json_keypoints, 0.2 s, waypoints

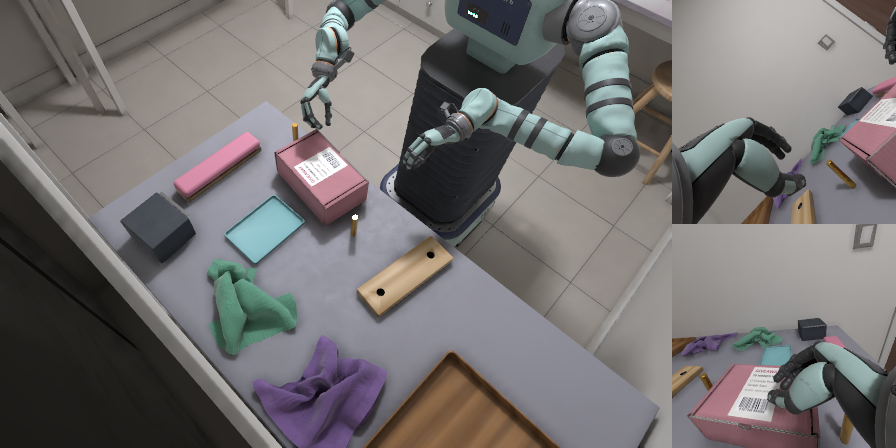R 578 -127 156, 24 74 -63, 95 -31 0, 10, tips 13 28 104, 18 51 105, 3 51 105. L 536 121 181, 64 -9 -76, -76 11 -65, 32, tips 13 -17 104, 18 -61 105, 4 -61 105. Base. Camera 1138 433 988, -38 -34 -86, -70 72 3
{"right": {"points": [548.4, -215.0, 231.1, 563.2, -121.8, 155.5, 592.0, -131.3, 155.5], "thumb": [12.6, 27.8, 104.1], "index": [17.8, 50.8, 105.0], "middle": [3.4, 50.6, 104.8]}, "left": {"points": [459.3, 131.9, 272.7, 516.3, 123.4, 164.3, 555.6, 117.6, 197.9], "thumb": [13.0, -16.7, 104.4], "index": [17.9, -61.2, 104.9], "middle": [3.7, -61.4, 105.1]}, "base": [0.0, 0.0, 0.000]}

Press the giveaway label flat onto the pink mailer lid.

{"right": {"points": [541.7, -237.9, 241.7, 552.6, -143.4, 166.1, 588.9, -155.3, 166.0], "thumb": [12.6, 22.6, 104.1], "index": [17.8, 54.7, 105.0], "middle": [3.4, 55.9, 104.7]}, "left": {"points": [459.3, 132.1, 272.6, 516.3, 123.6, 164.2, 555.6, 117.8, 197.8], "thumb": [12.7, -16.7, 104.7], "index": [17.8, -61.3, 104.9], "middle": [3.7, -61.5, 105.1]}, "base": [0.1, -0.1, 0.000]}
